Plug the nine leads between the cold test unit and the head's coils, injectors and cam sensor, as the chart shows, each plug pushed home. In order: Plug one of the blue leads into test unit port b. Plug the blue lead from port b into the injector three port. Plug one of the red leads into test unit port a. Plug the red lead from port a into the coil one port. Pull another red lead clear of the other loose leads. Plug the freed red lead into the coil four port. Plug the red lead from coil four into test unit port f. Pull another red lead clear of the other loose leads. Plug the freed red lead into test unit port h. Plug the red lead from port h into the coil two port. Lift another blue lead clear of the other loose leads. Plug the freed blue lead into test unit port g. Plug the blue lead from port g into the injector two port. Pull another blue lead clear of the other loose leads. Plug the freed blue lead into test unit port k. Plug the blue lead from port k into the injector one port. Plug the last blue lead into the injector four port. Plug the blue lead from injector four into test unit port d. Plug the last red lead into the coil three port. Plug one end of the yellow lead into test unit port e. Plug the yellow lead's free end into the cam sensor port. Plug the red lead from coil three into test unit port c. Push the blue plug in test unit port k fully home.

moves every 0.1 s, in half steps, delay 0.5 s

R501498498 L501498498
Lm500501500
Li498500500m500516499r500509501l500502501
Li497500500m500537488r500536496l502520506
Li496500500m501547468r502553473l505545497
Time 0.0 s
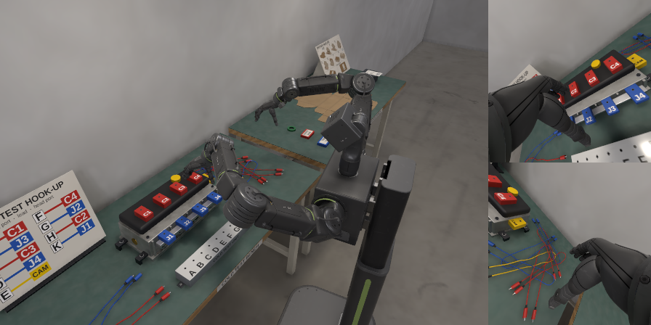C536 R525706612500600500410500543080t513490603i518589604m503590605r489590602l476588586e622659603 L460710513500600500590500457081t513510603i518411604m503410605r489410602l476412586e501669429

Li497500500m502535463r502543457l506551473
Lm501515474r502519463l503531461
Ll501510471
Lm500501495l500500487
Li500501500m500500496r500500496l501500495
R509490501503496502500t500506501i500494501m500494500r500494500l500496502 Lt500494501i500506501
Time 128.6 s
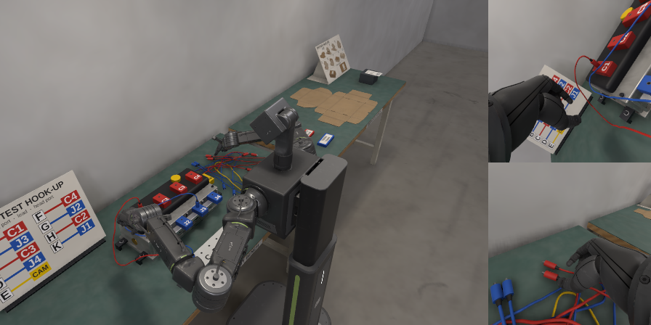C536 R463774650448585507514500599014t513520604i513558605m505537562r491534556l483533550e557727625 L404729467469595508557526422015t512480605i513441605m505464562r492466555l482467550e480706391

R475542506503498518500
R478544505502498515500
R483538504
R489530503500500507500
R493522503
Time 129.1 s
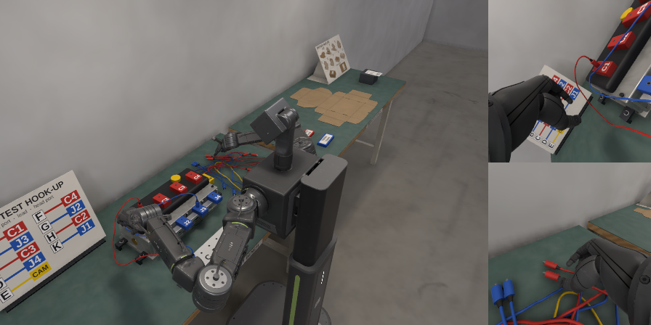C536 R461776650445583508515500599014t513520604i513558605m505537562r491534556l483533550e557728625 L404729467469595508557526422015t512480605i513441605m505464562r492466555l482467550e480706391

R495518504
R497514505
R499512506e491500499
hold
R501504503
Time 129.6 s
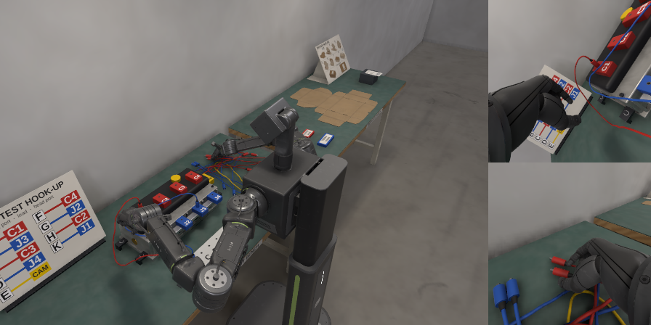C536 R457783651439579508514500599014t513520604i513558605m505537562r491534556l483533550e555732624 L404729467469595508557526422015t512480605i513441605m505464562r492466555l482467550e480706391

hold
Rt499502500i500499500
Rt499505500i500497500
hold
Rt499505500i500496500
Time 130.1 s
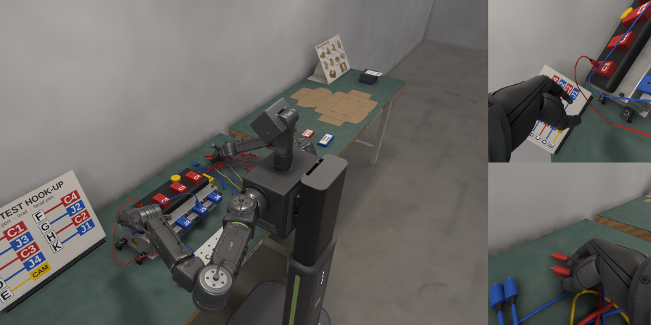C536 R457785652439579508514500599014t513520604i513558605m505537562r491534556l483533550e553733623 L404729466469595508557526422015t512480605i513441605m505464562r492466555l482467550e480706391

R501502498t499504500i500496500
Rt499504500i500496500
Rt499505500i500496500
Rt499505500i500496500
Rt498505500i500495500
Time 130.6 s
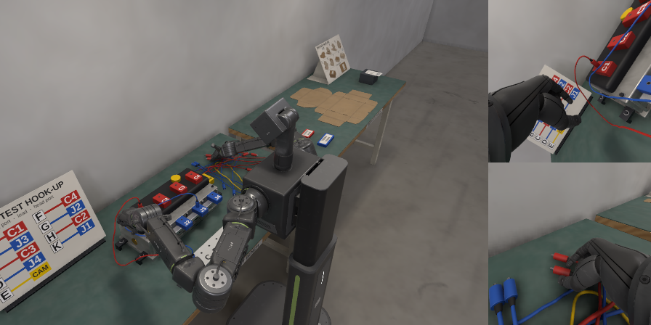C536 R456785653439579509514500599009t514524605i513556605m505537562r491534556l483533550e553733623 L404729466469595508557526422015t512480605i513441605m505464562r492466555l482467550e480706391

Rt499505498i500495498
Rt500515495i502486495m500500498r500500498l500500498
Rt501522491i504479491m500500497
Rt501524490i504478491r500500497l500500498
Rm500500497l501500498
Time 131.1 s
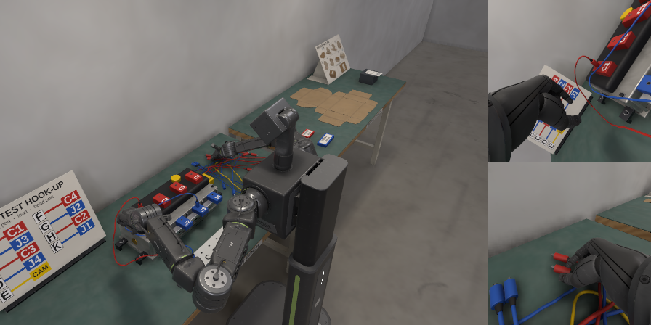C536 R456785652439578509514500599004t514528605i513552606m505537562r491534556l483533550e553733623 L404729466469595508557526422015t512480605i513441605m505464562r492466555l482467550e480706391

Rr500500498
Rm500500497r500500498l500500498
hold
Ri504478490m500500497r500500498l500500498
R503500499
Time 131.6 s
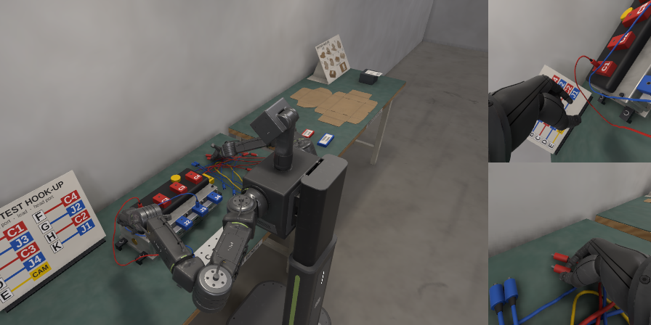C536 R456785652439579509514500599001t514530605i513550605m505537559r492534553l482533548e553733623 L404729467469595508557526422015t512480605i513441605m505464562r492466555l482467550e480706391

R503490499m500500498r500500498l500501498
R503474499
R501454498t501520492i503481492m500501498r500501498
R503442499t500513496i502487496l500501499
R503442499t500511496i499489496
R502450501t504511497r500501499
R500466500l500501499
Rt504512496i502489496r500501499
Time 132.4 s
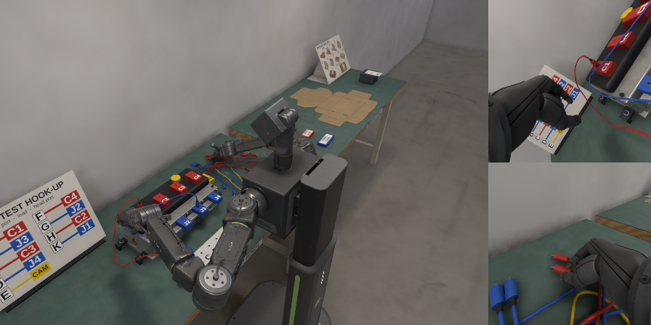C536 R456783652439579508514500599001t514530605i513550605m506537554r492534549l482534544e554732624 L404729467469595508557526422015t512480605i513441605m505464562r492466555l482467550e480706391

hold
R503498499
hold
hold
hold
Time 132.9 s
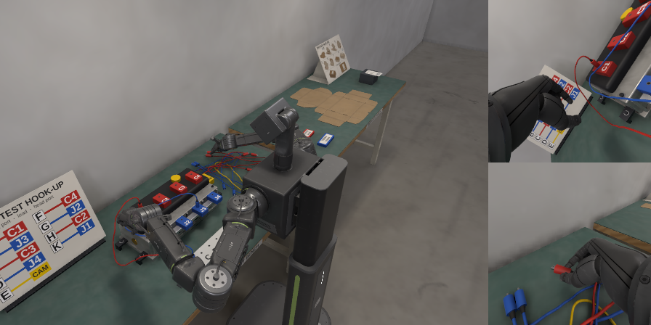C536 R456774652439579508514500599003t513529605i513551605m506538553r492535547l482535543e555729624 L404729467469595508557526422015t512480605i513441605m505464562r492466555l482467550e480706391

hold
hold
R504498500
hold
Rt500511496
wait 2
R501472498502494497500
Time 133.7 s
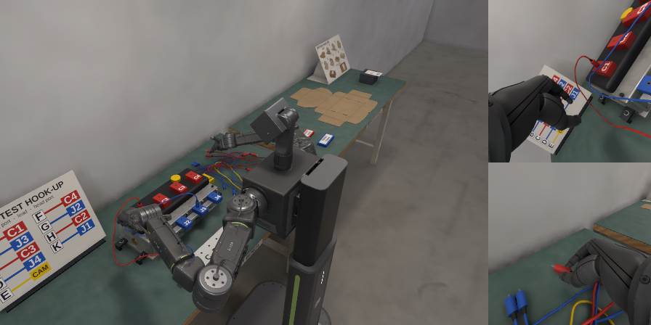C536 R457773652439579508514500599002t515530605i513551605m506538553r492536547l482535542e555729625 L404729467469595508557526422015t512480605i513441605m505464562r492466555l482467550e480706391

R501442498506486494500e509468508
R499408494509476489500e510452511
R499386490513470487500e514444511
R497374482515464483500e513442510
R496372476516460482500
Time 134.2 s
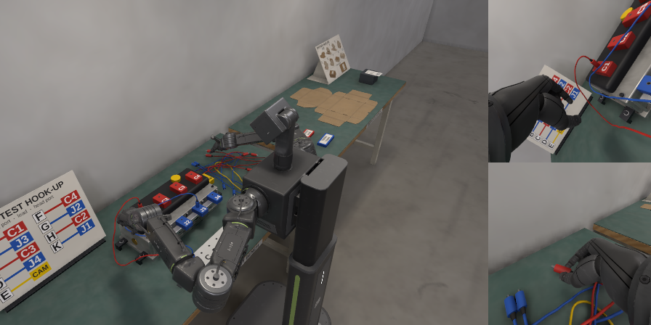C536 R457773653439579508514500599002t514529605i513551605m506538553r492536547l482535542e555729625 L404729467469595508557526422015t512480605i513441605m505464562r492466555l482467550e480706391

R496378469518458483500
R496386465518458483500t501514496i502487496
R494396461519458484500t501511497i502489497
R494404456519456484500
R492412453521456485500t500511496i502488496
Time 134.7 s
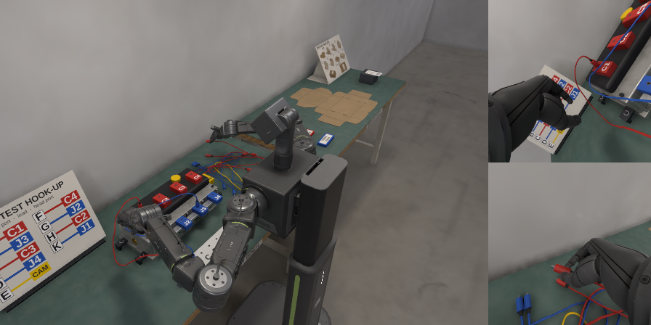C536 R456751650446584503492491599002t514529605i513551605m506538553r492536547l482535542e558718627 L404729467469595508557526422015t512480605i513441605m505464562r492466555l482467550e480706391

R493420451521458485500e491462499
R492428448521458485500e489460498
R493434446521458485500
R493440446523458486500
R493444444524458489500
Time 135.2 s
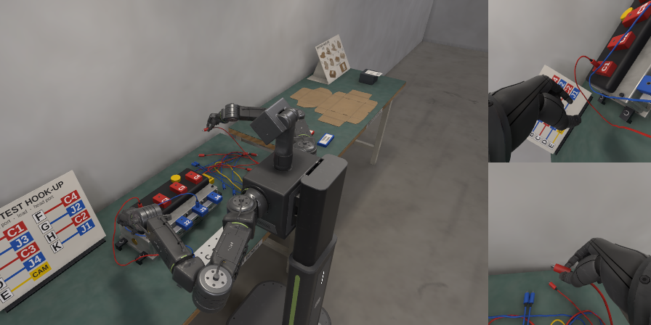C536 R455732643455589500465482592002t514529605i514551606m506538553r492536547l482535542e558711627 L404729467469595508557526422015t512480605i513441605m505464562r492466555l482467550e480706391

R492448441524458489500
R492454441524458489500
R493460439525458490500
R493464439525458490500
R492468436524458491500
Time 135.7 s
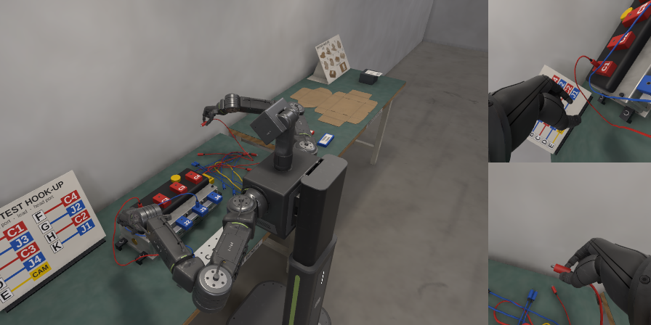C536 R453717631465594503435473571002t514529605i513551606m506538553r492536547l482535542e556703627 L404729467469595508557526422015t512480605i513441605m505464562r492466555l482467550e480706391

R492472436524458491500
R492476436526458493500
R492480436526458495500
R494484437526458495500
R494488437526458495500
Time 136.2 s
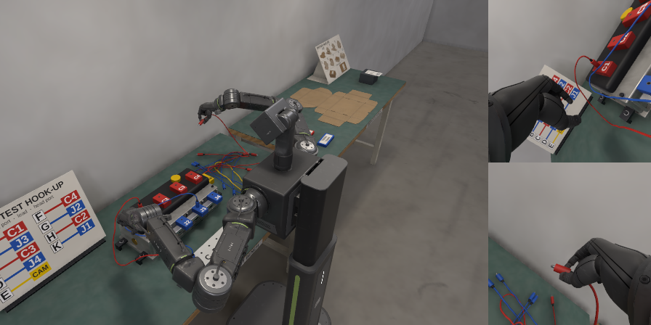C536 R451710620471595510417469547002t514529605i513551606m506538553r492536547l482535542e553700626 L404729467469595508557526422015t512480605i513441605m505464562r492466555l482467550e480706391

R494492437526458495500e483482494
R494496437527458498500
R494500437527458498500
R495502436527460498500
R496506439527460498500
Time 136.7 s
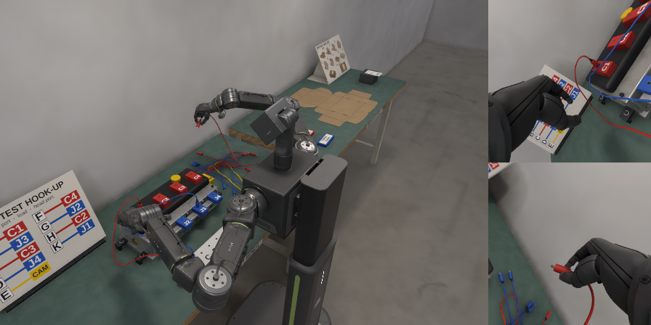C536 R449705608471594519406468514002t514529605i513551606m506538553r492536547l482535542e549697625 L404729467469595508557526422015t512480605i513441605m505464562r492466555l482467550e480706391

R496510439528460501500
R495514440527458502500
R495518443528458504500
R497522444528458504500
R496528446528460504500
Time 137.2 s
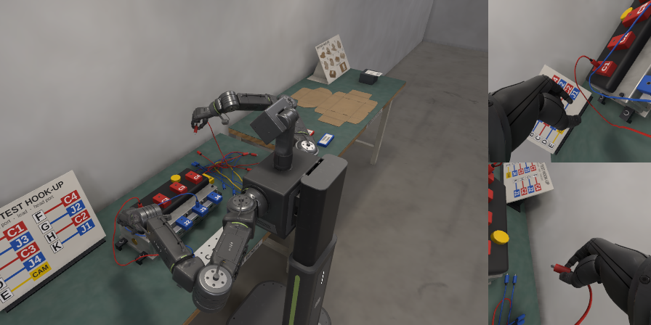C536 R447705595467590528406471481002t514529605i513551606m506538553r492536547l482535542e546694624 L404729467469595508557526422015t512480605i513441605m505464562r492466555l482467550e480706391

R498532447527460505500
R498536450527460505500
R499540452526458507500
R500546455528458508500
R499552460527460510500e491518499
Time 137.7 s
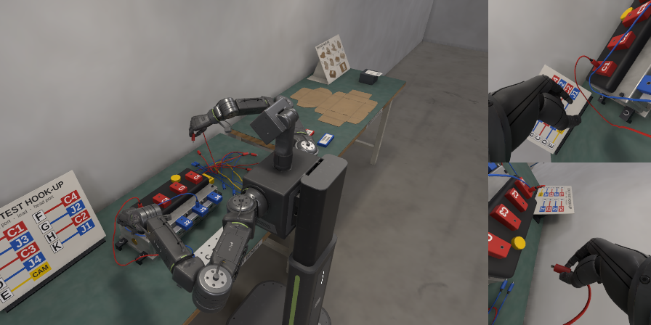C536 R445709582455582535419478446002t514529605i513551606m506538553r492536547l482535542e541695623 L404729467469595508557526422015t512480605i513441605m505464562r492466555l482467550e480706391

R500558462527460510500
R501566468526460511500
R502572473526460511500
R503574483523464512500
R504570490520468510500
